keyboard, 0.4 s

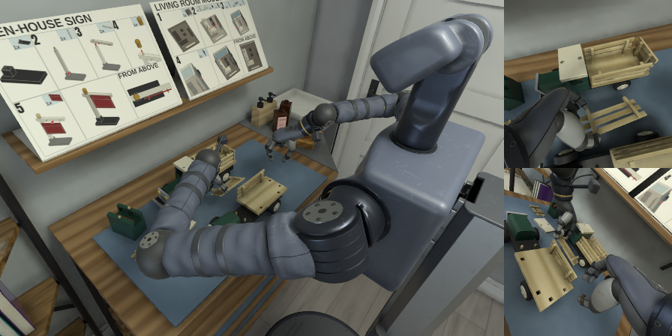R 122 637 848, -13 99 1, -98 -13 16, 27, tips 15 26 125, 24 67 126, 7 68 126, -10 41 66, -21 40 59. L -88 715 756, 46 87 18, 81 -33 -49, 35, tips 15 -11 124, 14 -77 125, 6 -45 63, -10 -42 56, -22 -42 51. Base. Camera 820, 3 63 78, 100 -5 0

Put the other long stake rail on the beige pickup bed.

R> a72 r18 s54 e3 j7 L> a7 r19 s23 k6 q6 l12 x15
